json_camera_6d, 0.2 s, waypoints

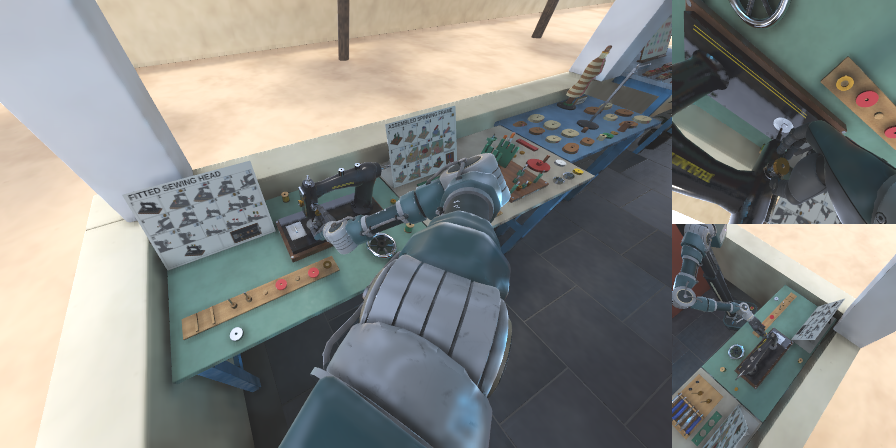R -56 -38 824, -45 -69 57, -1 64 77, 33, tips 15 23 124, 24 71 125, 7 71 125, -10 40 66, -21 39 60. Base. Head -57 50. Camera 796, 0 -64 -77
{"arm": {"position": [-0.056, -0.038, 0.824], "rotation": [0.894, -0.338, 0.295, -0.010, 0.642, 0.767], "gripper": 0.033, "thumb": [0.015, 0.023, 0.124], "index": [0.024, 0.071, 0.125], "middle": [0.007, 0.071, 0.125], "ring": [-0.010, 0.040, 0.066], "little": [-0.021, 0.039, 0.060]}, "base": [0.000, 0.000, 0.000], "head": [-0.990, 0.875]}

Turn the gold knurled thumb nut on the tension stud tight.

{"arm": {"position": [-0.058, -0.038, 0.824], "rotation": [0.865, -0.495, 0.083, 0.228, 0.534, 0.814], "gripper": 0.033, "thumb": [0.014, 0.022, 0.124], "index": [0.024, 0.071, 0.125], "middle": [0.007, 0.071, 0.125], "ring": [-0.010, 0.040, 0.065], "little": [-0.022, 0.039, 0.059]}, "base": [0.000, 0.000, 0.000], "head": [-0.990, 0.875]}
